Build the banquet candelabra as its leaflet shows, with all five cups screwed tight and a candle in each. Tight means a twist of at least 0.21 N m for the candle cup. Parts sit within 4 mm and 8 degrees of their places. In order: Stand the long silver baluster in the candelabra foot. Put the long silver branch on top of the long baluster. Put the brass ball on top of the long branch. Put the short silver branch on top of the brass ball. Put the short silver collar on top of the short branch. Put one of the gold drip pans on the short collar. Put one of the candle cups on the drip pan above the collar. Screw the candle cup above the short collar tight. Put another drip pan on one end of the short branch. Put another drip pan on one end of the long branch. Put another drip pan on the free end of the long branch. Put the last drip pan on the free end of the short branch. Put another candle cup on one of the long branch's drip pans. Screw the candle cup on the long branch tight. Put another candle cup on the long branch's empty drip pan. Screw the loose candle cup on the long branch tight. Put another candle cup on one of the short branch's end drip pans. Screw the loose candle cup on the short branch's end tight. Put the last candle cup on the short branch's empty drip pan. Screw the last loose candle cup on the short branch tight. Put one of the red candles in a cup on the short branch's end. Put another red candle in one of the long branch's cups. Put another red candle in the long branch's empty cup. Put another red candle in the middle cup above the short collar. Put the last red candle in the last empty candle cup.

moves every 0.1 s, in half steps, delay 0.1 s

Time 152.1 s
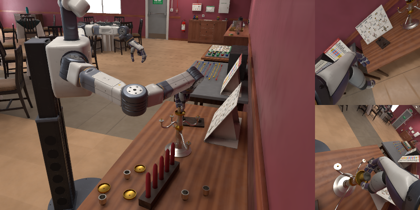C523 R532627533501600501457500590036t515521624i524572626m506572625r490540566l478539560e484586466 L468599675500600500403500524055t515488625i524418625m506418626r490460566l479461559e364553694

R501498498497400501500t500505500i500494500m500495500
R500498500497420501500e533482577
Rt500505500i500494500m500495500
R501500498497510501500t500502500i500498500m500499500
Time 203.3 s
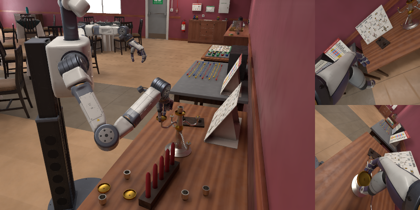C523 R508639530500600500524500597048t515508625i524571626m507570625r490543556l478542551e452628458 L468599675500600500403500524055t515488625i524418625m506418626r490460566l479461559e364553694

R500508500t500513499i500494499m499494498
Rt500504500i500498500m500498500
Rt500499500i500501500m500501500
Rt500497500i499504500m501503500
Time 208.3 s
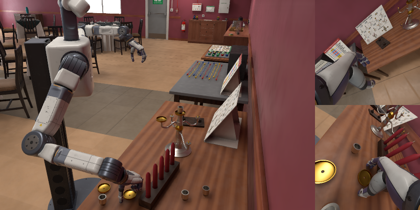C523 R474689447500600500563500578084t515497624i524596626m507595626r490540566l479539559e386633452 L468599675500600500403500524055t515488625i524418625m506418626r490460566l479461559e364553694

hold
Rt500505500i500496500m500495500
Rt500505500i500496500m500495500
Rt500505500i500496500m500495500
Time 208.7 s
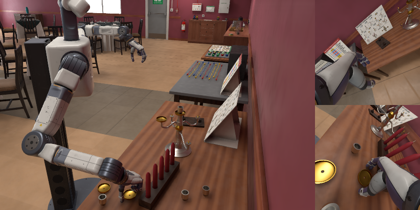C523 R474689447500600500563500578073t515503624i524592626m507590626r490540566l479539559e386633452 L468599675500600500403500524055t515488625i524418625m506418626r490460566l479461559e364553694

Rt500505500i500496500m500495500
Rt500504500i500496500m500495500
Rt500504500i500496500m500495500
Rt500504500i500496500m500495500
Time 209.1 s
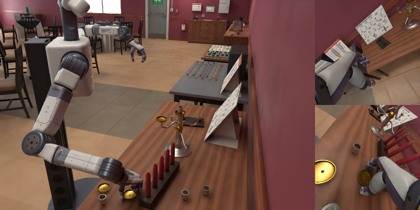C523 R474689447500600500563500578062t515508624i524587626m507584626r490540566l479539559e386633452 L468599675500600500403500524055t515488625i524418625m506418626r490460566l479461559e364553694

Rt500504500i500496500m500495500
Rt500504500i500496500m500495500
Rt500504500i500495500m500495500
Rt500499500i500495500m500499500
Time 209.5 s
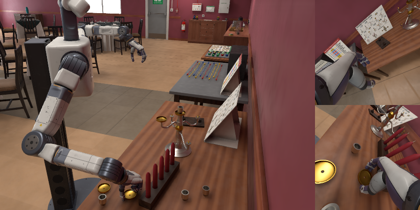C523 R474689447500600500563500578053t515512624i524582626m507578626r490540566l479539559e386633452 L468599675500600500403500524055t515488625i524418625m506418626r490460566l479461559e364553694

Ri500495500
Ri500495500
Ri500494500
Rt500505500i499499500m500498500
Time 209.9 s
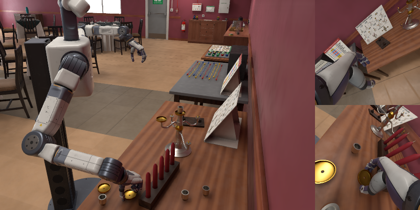C523 R474689447500600500563500578052t515510624i524576626m506578626r490540566l479539559e386633452 L468599675500600500403500524055t515488625i524418625m506418626r490460566l479461559e364553694

Rt500511499i499497499m500495499r500500498l500500499
Rt501517498i499495499m500493498r500500497l500500497
Ri499493499m500493498
Rt501516498i499491499m500491498r500500497
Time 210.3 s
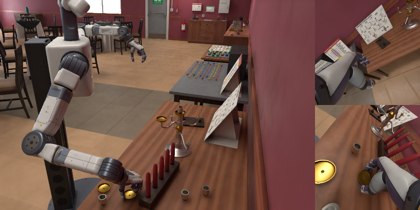C523 R474689447500600500563500578049t515513624i524576626m506576625r490540564l479539557e386633452 L468599675500600500403500524055t515488625i524418625m506418626r490460566l479461559e364553694

R500498500r500500497l501501498
R500490500l501501498
R500482500r500500497l501501498
R500476500l500500498
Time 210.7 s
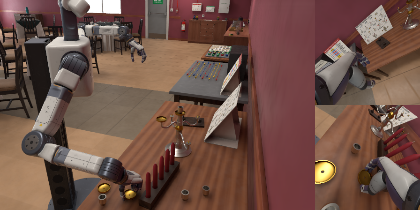C523 R474687447500600500563500578048t515513624i524576626m507576625r490540561l479540555e386633452 L468599675500600500403500524055t515488625i524418625m506418626r490460566l479461559e364553694

R500474500r500501497l500500498
R500482500
Rr500501498l500501498
hold
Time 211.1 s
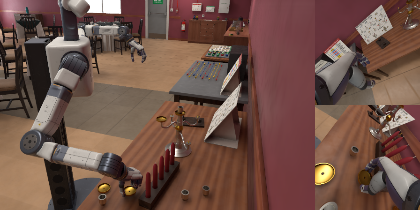C523 R474683447500600500563500578048t515513624i524576626m507576625r490541558l479540552e385632451 L468599675500600500403500524055t515488625i524418625m506418626r490460566l479461559e364553694

hold
R495486504r500501499l500501499
R492470512e488498504
R493452522e486496503
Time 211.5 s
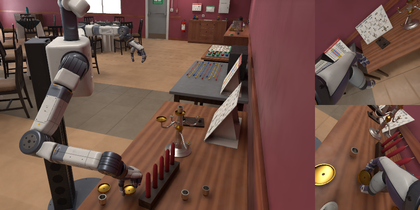C523 R473680448500600500563500578048t515513624i524576626m507576625r490542556l478542551e384631451 L468599675500600500403500524055t515488625i524418625m506418626r490460566l479461559e364553694

R496440531m499492498r499502499
R508428542
R522420550
R536416555
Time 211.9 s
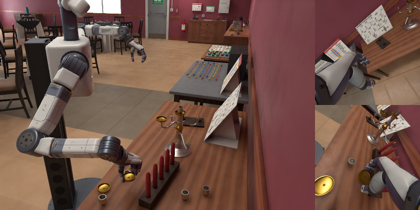C523 R475666456500600500563500578048t515513624i523576626m506576625r490543555l478542551e384630450 L468599675500600500403500524055t515488625i524418625m506418626r490460566l479461559e364553694

R545420556
R551424558
R558426558
R562430558
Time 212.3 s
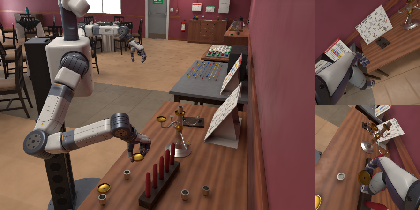C523 R485650468500600500563500578048t515513624i523576626m506576625r490543555l478542551e396628443 L468599675500600500403500524055t515488625i524418625m506418626r490460566l479461559e364553694

R568434557
R571440556
R572444555e601472481
R576446555e606468489
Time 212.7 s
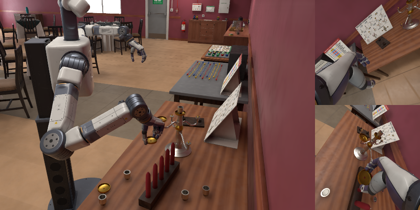C523 R499637480500600500563500578048t515513624i523576626m506576625r490543555l478542551e417622437 L468599675500600500403500524055t515488625i524418625m506418626r490460566l479461559e364553694

R582450554e607464494
R586456552e607468506
R588462549e605478522
R593472547e602488539
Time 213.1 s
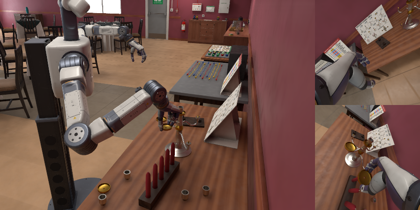C523 R517627491499600500563501578048t515513624i523576626m505576625r490543555l478542551e439615438 L468599675500600500403500524055t515488625i524418625m506418626r490460566l479461559e364553694

R596486544t500516498m501493498e596496551
R587504531e574504551
R574522518
R555532503
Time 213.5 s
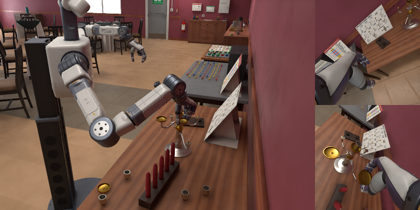C523 R535627497499600500563500578048t515513624i524576626m506576625r490543555l478542551e456615448 L468599675500600500403500524055t515488625i524418625m506418626r490460566l479461559e364553694

R537536495
R519534496
R507526497
R500516500
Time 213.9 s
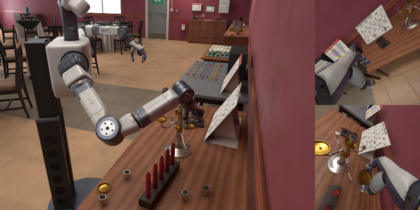C523 R540634497500600500563500578048t515513624i524576626m506576625r490543555l478542551e457617451 L468599675500600500403500524055t515488625i524418625m506418626r490460566l479461559e364553694

hold
hold
hold
R500512500
R500526500
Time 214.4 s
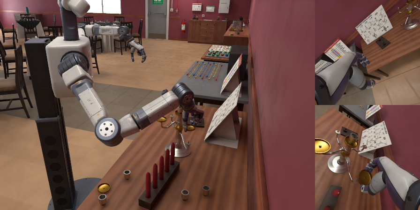C523 R540634497500600500563500578048t515513624i524576626m506576625r490543555l478542551e457617451 L468599675500600500403500524055t515488625i524418625m506418626r490460566l479461559e364553694

R502544501
R502556501
R499556502
R499546502
